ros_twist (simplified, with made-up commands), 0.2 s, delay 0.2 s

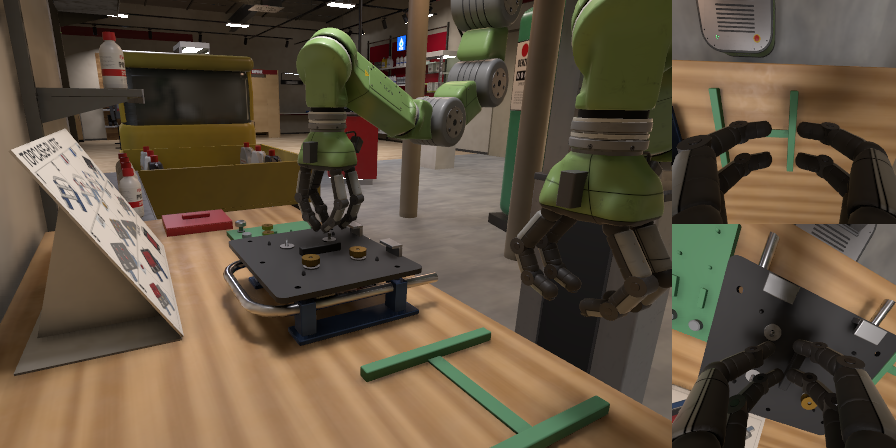R 519 -75 111, 0 0 -100, -45 89 0, 19, tips 18 -17 146, 18 18 146, -18 10 146, -18 -8 146. L 433 311 112, 0 0 -100, -1 100 0, 24, tips 18 20 131, 18 -20 131, -18 -20 131, -18 20 130. Base. Camera 818 536 302, -44 -85 -28, -89 46 0

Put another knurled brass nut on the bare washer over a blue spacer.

right_twist: {linear: {x: -0.003, y: -0.241, z: -0.006}, angular: {x: -0.01, y: 0.01, z: 0.69}}
right_gripper: {position: 0.015}
right_thumb: {thumb_x: 0.000, thumb_y: 0.000, thumb_z: 0.000}
right_index: {index_x: 0.000, index_y: 0.000, index_z: 0.000}
right_middle: {middle_x: 0.000, middle_y: 0.000, middle_z: 0.000}
right_ring: {ring_x: 0.000, ring_y: 0.000, ring_z: 0.000}
left_twist: {linear: {x: 0.000, y: 0.000, z: 0.000}, angular: {x: 0.00, y: 0.00, z: 0.00}}
left_gripper: {position: 0.024}
left_thumb: {thumb_x: 0.000, thumb_y: 0.000, thumb_z: 0.000}
left_index: {index_x: 0.000, index_y: 0.000, index_z: 0.000}
left_middle: {middle_x: 0.000, middle_y: 0.000, middle_z: 0.000}
left_ring: {ring_x: 0.000, ring_y: 0.000, ring_z: 0.000}
cmd_vel: {linear: {x: 0.000, y: 0.000}, angular: {z: 0.00}}
